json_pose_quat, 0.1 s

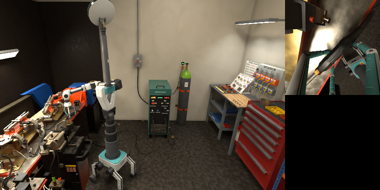R 596 95 815, 1 0 -100, -90 -43 0, 82, tips 0 -15 200, 66 39 200, -44 24 200. Base. Camera -1133 1214 1830, 47 -80 -36, -86 -51 0
{"arm": {"position": [0.596, 0.095, 0.815], "rotation": [0.000, -0.847, 0.532, -0.003], "gripper": 0.082, "thumb": [0.000, -0.015, 0.200], "index": [0.066, 0.039, 0.200], "middle": [-0.044, 0.024, 0.200]}, "base": [0.000, 0.000, 0.000]}

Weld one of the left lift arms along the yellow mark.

{"arm": {"position": [0.596, 0.097, 0.833], "rotation": [0.004, -0.847, 0.532, 0.000], "gripper": 0.067, "thumb": [0.002, 0.017, 0.186], "index": [0.038, 0.007, 0.201], "middle": [-0.034, 0.000, 0.197]}}
